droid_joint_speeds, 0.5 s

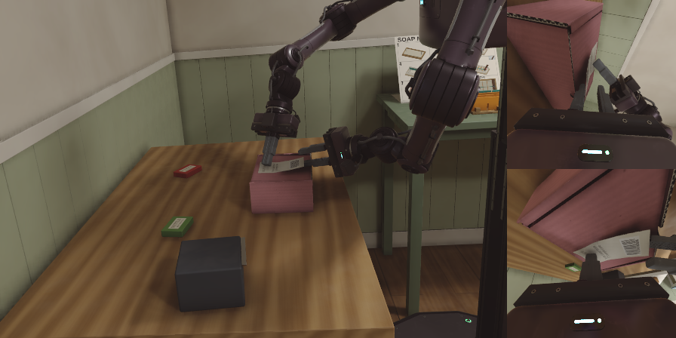R joints 60 35 -87 90 -39 -13 66, 523 -4 96, 26 51 -82, -89 46 0, 0. L joints 36 36 -115 101 64 -21 -43, 425 11 105, 86 -46 -23, 25 -1 97, 22. Torso joints 830. Base. Camera 471 1202 483, 7 -95 -32, -100 -5 -7

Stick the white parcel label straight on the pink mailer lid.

[0.01, 0.09, 0.02, 0.21, -0.05, -0.09, 0.09, 1.00, -0.16, 0.33, -0.08, 0.45, 0.20, 0.20, -0.32, 0.27, -0.001, 0.000, 0.000, 0.000]
